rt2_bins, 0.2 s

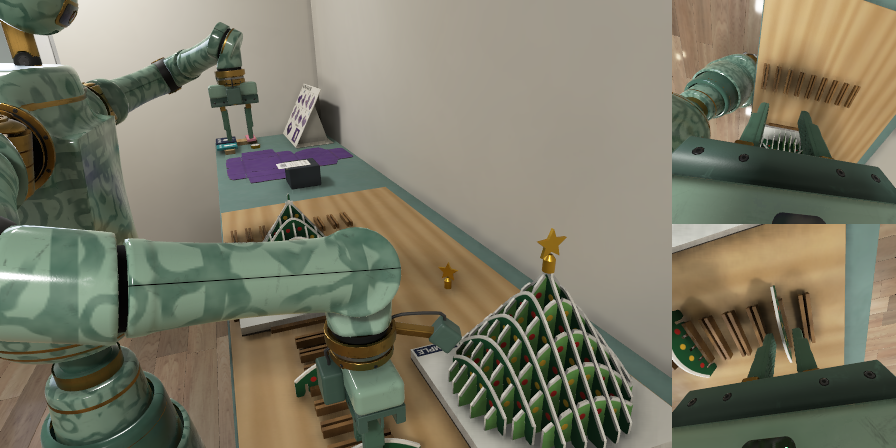R 442 -501 66, 0 0 -100, 0 -100 0, 24. L 380 280 277, 0 0 -100, 100 0 0, 40. Base. Camera 347 -852 472, 20 90 -38, 97 -25 -8

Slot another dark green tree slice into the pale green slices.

0 128 128 128 127 128 128 253 128 128 128 128 128 128 162 128 128 128
